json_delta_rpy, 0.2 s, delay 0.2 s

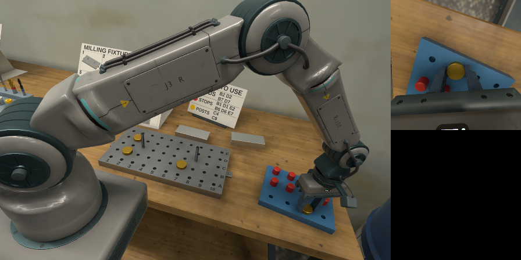R 328 -548 37, 1 -1 -100, -35 94 -1, 35. Base. Camera -131 -283 552, 80 15 -58, 25 -96 9

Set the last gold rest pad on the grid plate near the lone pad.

{"arm": {"position": {"x": 0.1, "y": 0.7, "z": 10.8}, "grip": 0.22}}
